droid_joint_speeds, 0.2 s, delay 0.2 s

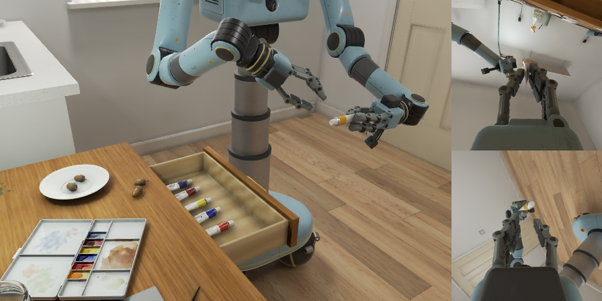R joints 16 22 105 70 -86 49, 500 -178 286, 31 75 -59, -38 -46 -80, 28. L joints 33 -9 42 90 -84 -94, 529 -80 228, 3 -99 10, 97 0 -22, 10. Torso joints 449. Camera 1124 -780 589, -76 46 -45, 51 86 0

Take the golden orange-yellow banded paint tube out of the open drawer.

[0.04, 0.02, -0.26, 0.40, -0.06, 1.37, 0.73, 0.00, 0.01, -0.13, 0.16, -0.11, -0.69, 0.92, 0.000]
